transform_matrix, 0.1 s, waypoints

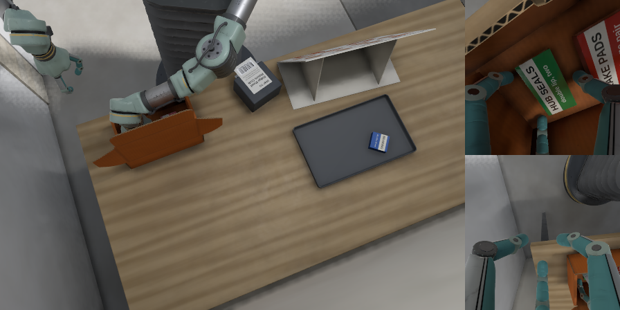R 395 -360 946, -1 -1 -100, 20 98 -1, 50, tips 0 -33 146, 29 16 146, -29 17 147. L 524 -135 819, 0 0 -100, -46 89 0, 98, tips 0 59 147, 49 -29 147, -49 -29 146. Base. Camera 869 157 1956, -27 0 -96, -9 100 2
right matrix: -0.980 0.201 -0.005 0.395 0.201 0.980 -0.010 -0.360 0.003 -0.011 -1.000 0.946; gripper: 0.050; thumb: 0.000 -0.033 0.146; index: 0.029 0.016 0.146; middle: -0.029 0.017 0.147
left matrix: -0.889 -0.458 -0.001 0.524 -0.458 0.889 0.000 -0.135 0.001 0.001 -1.000 0.819; gripper: 0.098; thumb: 0.000 0.059 0.147; index: 0.049 -0.029 0.147; middle: -0.049 -0.029 0.146
base: 0.000 0.000 0.000

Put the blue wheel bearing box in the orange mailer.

right matrix: -0.977 0.215 -0.008 0.395 0.215 0.977 -0.014 -0.360 0.005 -0.015 -1.000 0.946; middle: -0.028 0.016 0.146
left matrix: -0.889 -0.458 -0.001 0.524 -0.458 0.889 0.001 -0.135 0.001 0.001 -1.000 0.849; gripper: 0.099; thumb: 0.000 0.058 0.146; index: 0.050 -0.029 0.147
base: 0.000 0.001 -0.001
